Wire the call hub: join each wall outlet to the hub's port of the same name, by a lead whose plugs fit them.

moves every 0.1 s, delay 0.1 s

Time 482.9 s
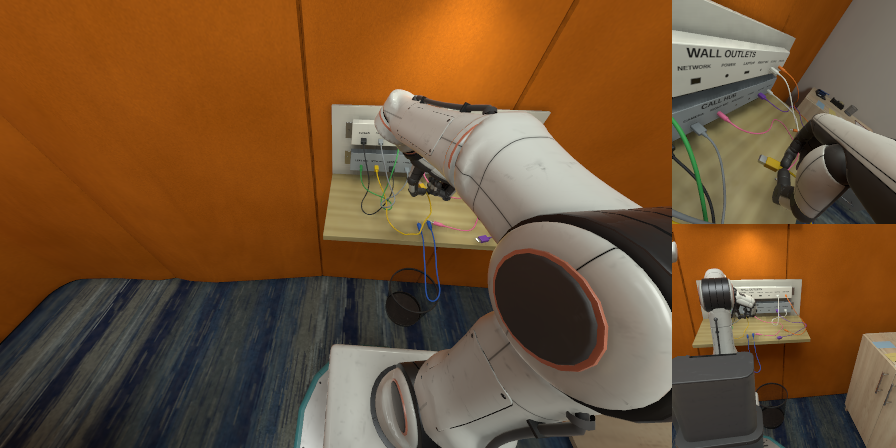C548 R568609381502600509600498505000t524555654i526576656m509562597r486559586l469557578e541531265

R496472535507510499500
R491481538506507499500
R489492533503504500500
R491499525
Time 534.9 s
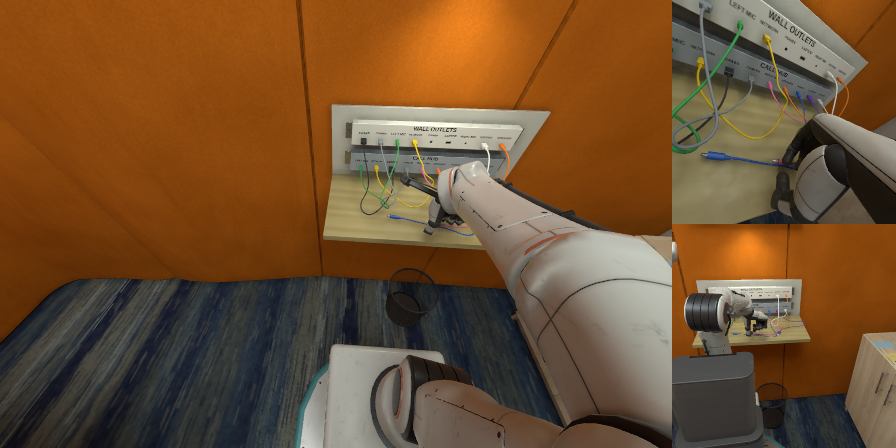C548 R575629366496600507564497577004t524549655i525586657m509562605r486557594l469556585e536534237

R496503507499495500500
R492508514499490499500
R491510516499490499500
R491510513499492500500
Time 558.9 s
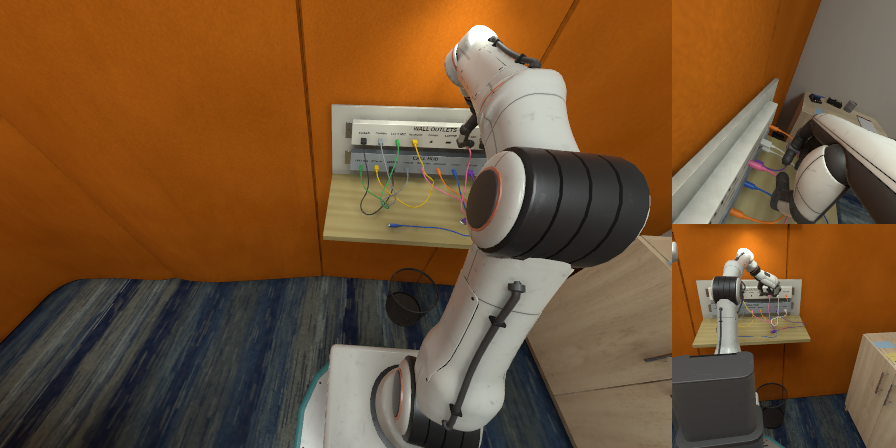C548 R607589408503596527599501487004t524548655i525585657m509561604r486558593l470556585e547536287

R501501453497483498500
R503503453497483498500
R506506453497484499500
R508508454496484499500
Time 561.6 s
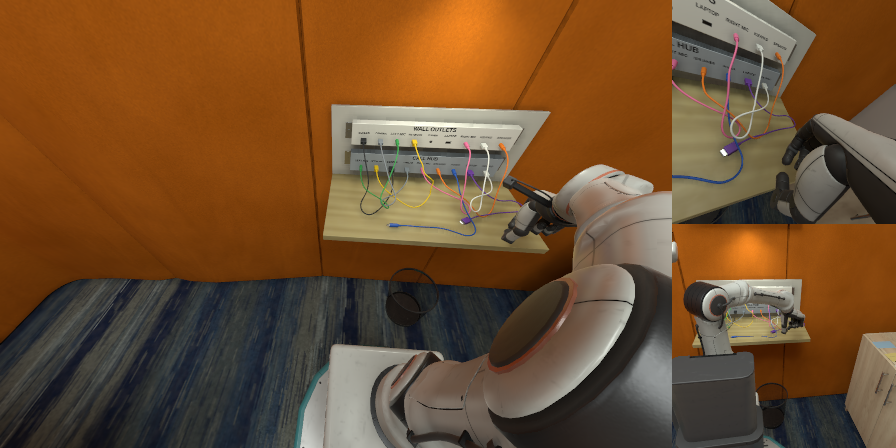C548 R624622353495599510571497571004t524548655i525585657m509561605r486557594l470556585e534531252

R486496498501518500500
R487496499501518500500
R487497499501517500500
R487496499501517500500
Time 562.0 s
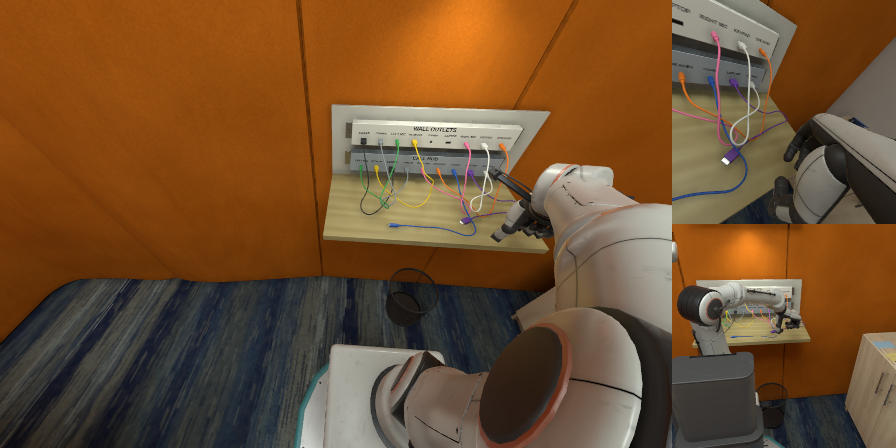C548 R620621353496599513584496554015t524541654i525593657m509562605r486557594l470556585e531532246

R487497499501517501500
R488497499501517501500
R488498500501517501500
R488498501501517501500
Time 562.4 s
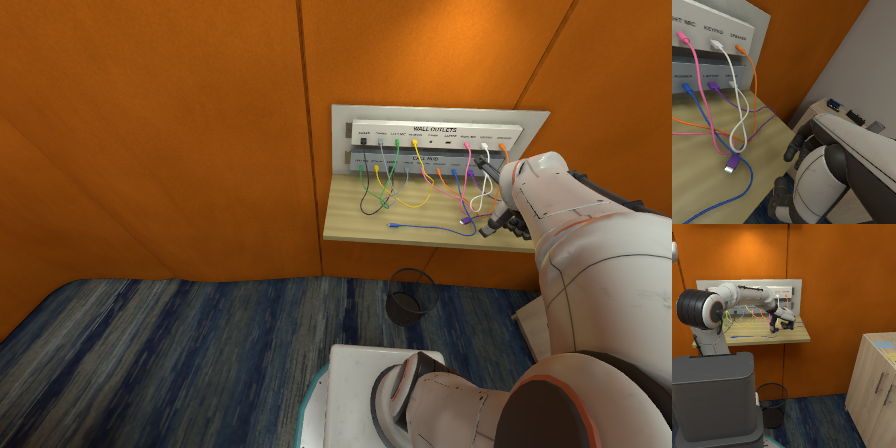C548 R613620353499599516596496527016t524540655i525593657m509562605r486557594l470556585e531533242

R488499502501517501500
R488500503501517501500
R488501503501517500500
R488501504501517499500
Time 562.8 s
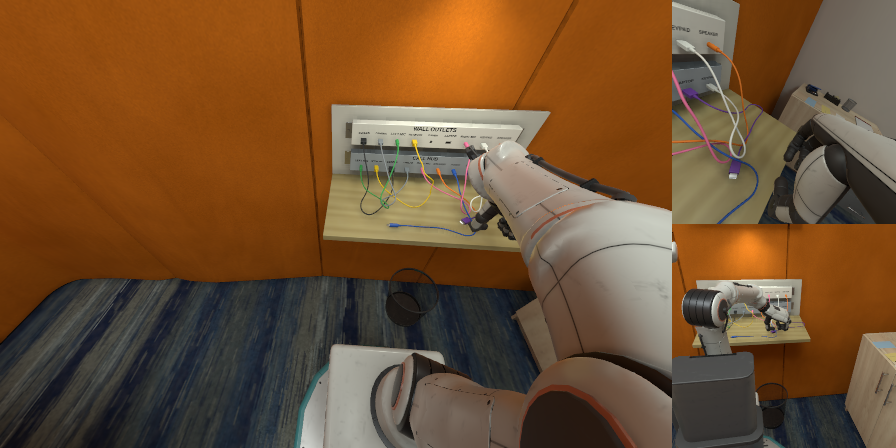C548 R608619353503598519600497501016t524540655i525593657m509562605r486557594l470556585e535532243

R489502505502517498500
R489503505502517498500
R489503506502517499500
R489503506502517499500
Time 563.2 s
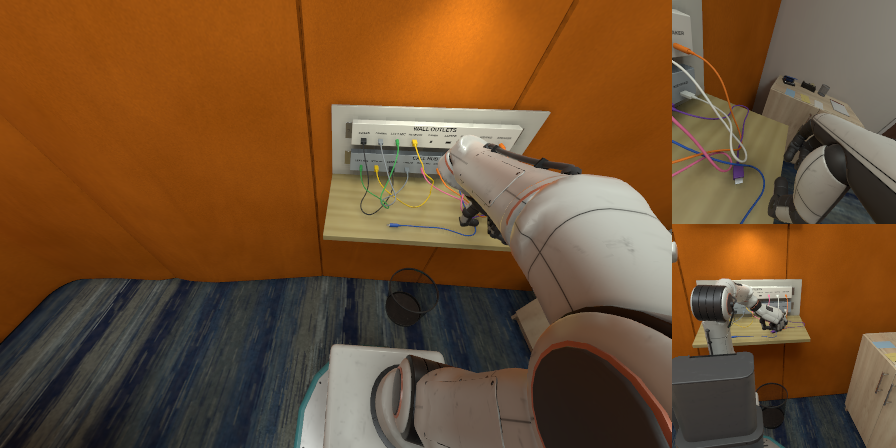C548 R604620355512597520596494475016t524540655i525593657m509562605r486557594l470556585e539531249

R489504507502517499500
R489504507502517499500
R490504507502517499500
R491504507503517499500
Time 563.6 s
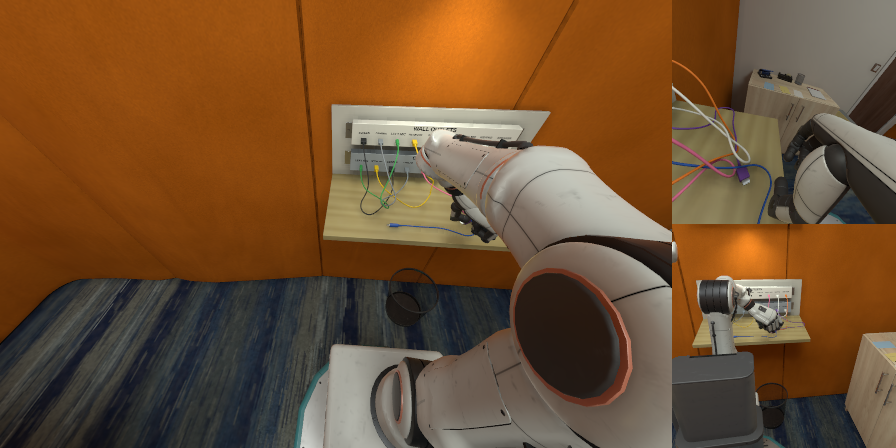C548 R599621358520596520586493450016t524540655i525593657m509562605r486557594l470556585e541531260

R492505507503517499500
R493505507502517499500
R494507509502517499500
R497509511502516499500
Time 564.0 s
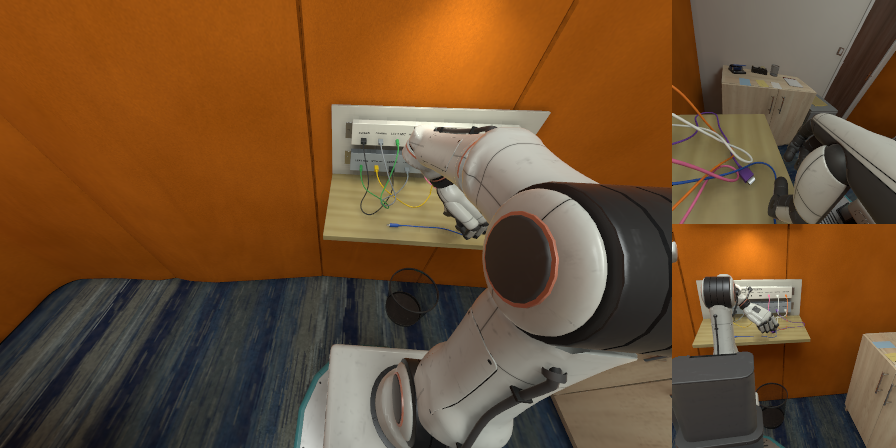C548 R596622361526595518572493431016t524540655i525593657m509562605r486557594l470556585e542532272

R503514514501514499500
R508519517500512500500
R511519516500510501500
R510516513501508501500
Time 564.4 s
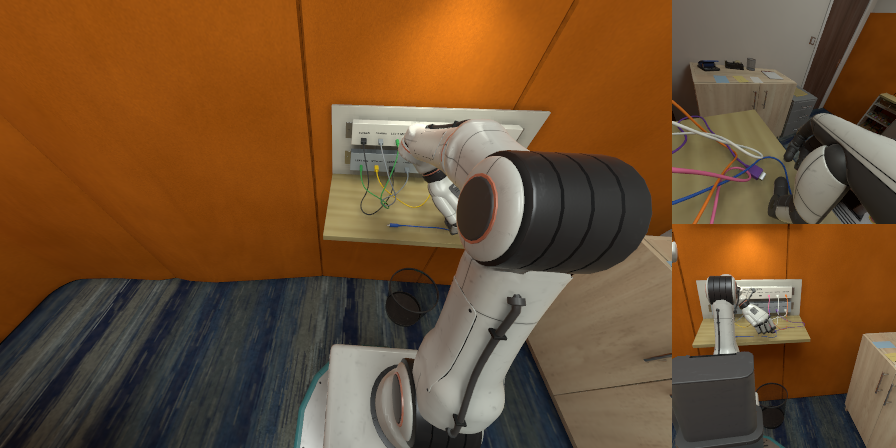C548 R597628366532594513554493416016t524540655i525593657m509562605r486557594l470556585e544536288

R506508507501504500500
hold
hold
hold
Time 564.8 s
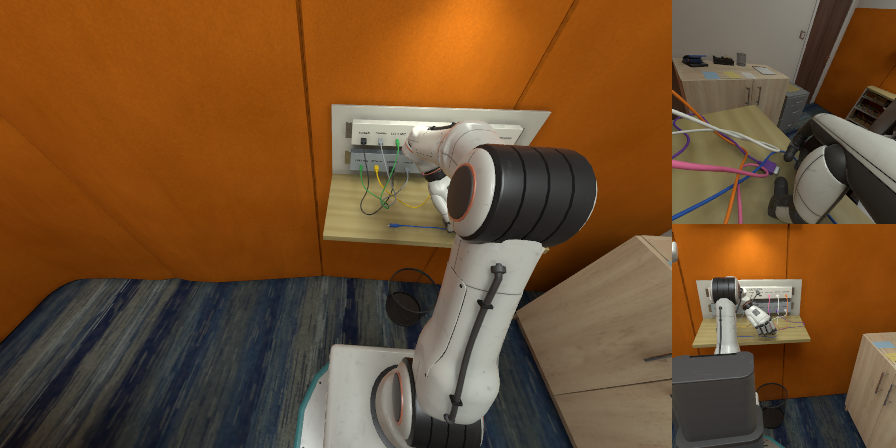C548 R600633371533594510545493411016t524540655i525593657m509562605r486557594l470556585e546539296

R500500499
hold
hold
R501499498
hold
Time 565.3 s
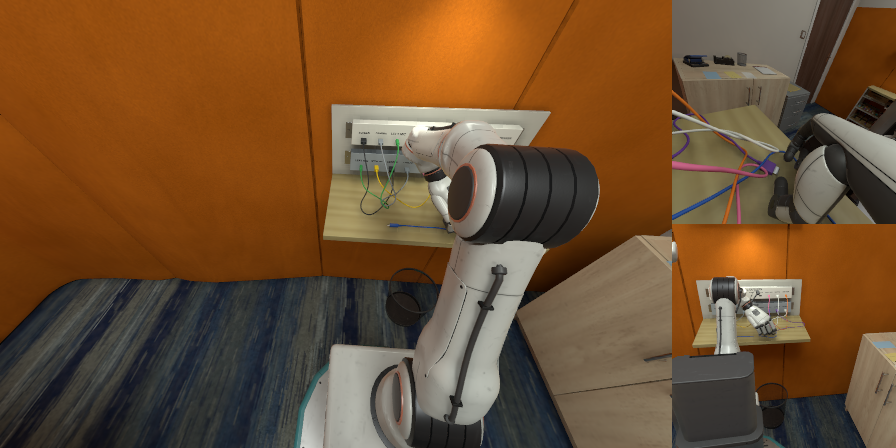C548 R600633371533594510545494411016t524540655i525593657m509562605r486557594l470556585e546539295

hold
hold
R503503501
R507506502
R508506503
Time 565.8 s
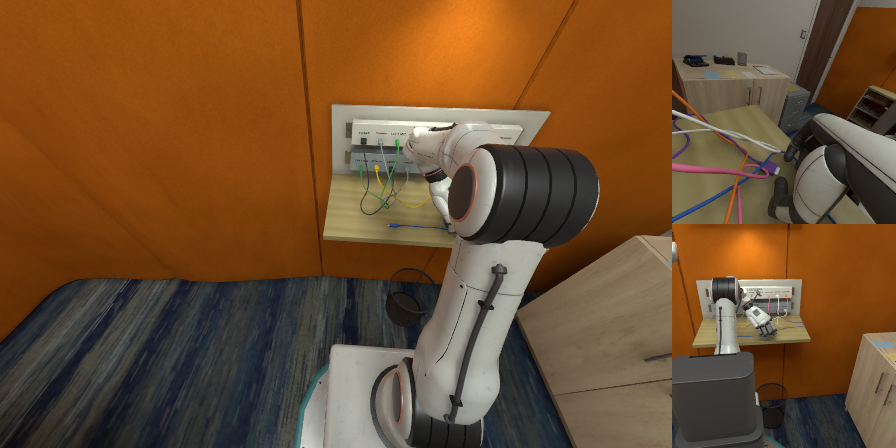C548 R601634371533594510545494411016t524540655i525593657m509562605r486557594l470556585e546539296

R507504502
R507503502
R507503502
Rt500499501
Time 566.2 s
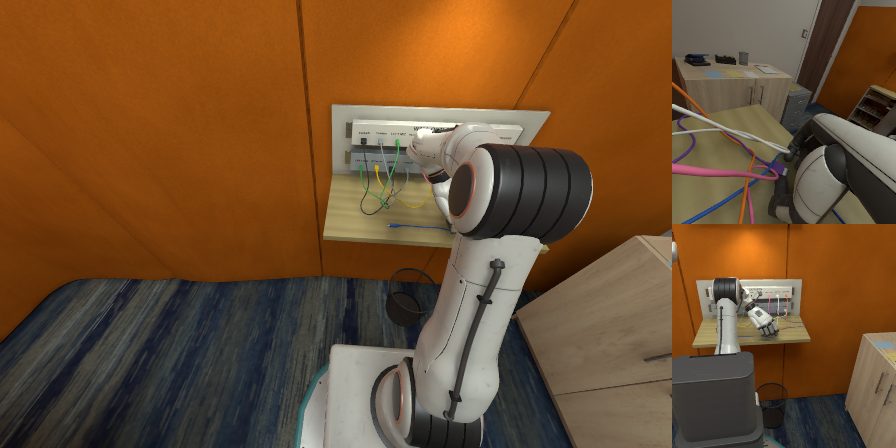C548 R604636372533594510545494411016t524541654i525593657m509562605r486557594l470556585e547540298

R502503500
R501503499
Rt501501502i500497500
Rt500503502i500495500
Ri500495500
